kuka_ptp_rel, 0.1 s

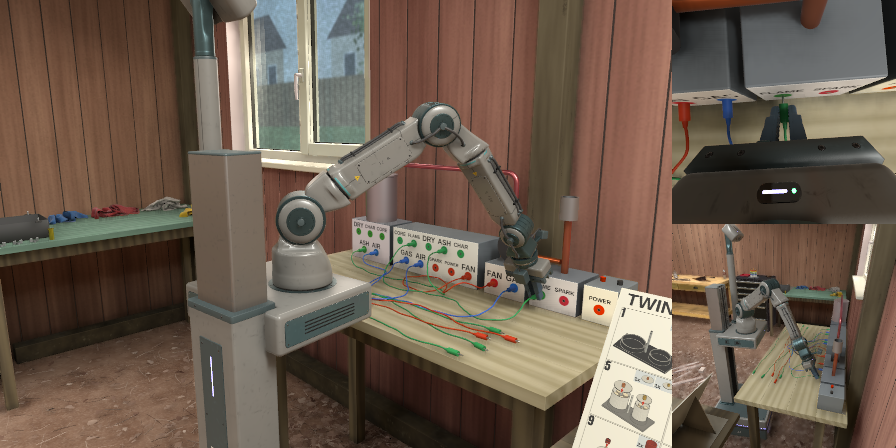R joints 43 51 6 95 51 13 -82, 598 -352 48, 49 -7 -87, -11 -99 1, 12. Torso joints 570. Base. Camera -765 -890 522, 71 67 -19, 68 -73 -2

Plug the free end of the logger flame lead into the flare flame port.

PTP_REL {A1 -0.01, A2 0.35, A3 0.37, A4 -0.60, A5 0.03, A6 -0.32, A7 0.02}
GRIP(7.9)
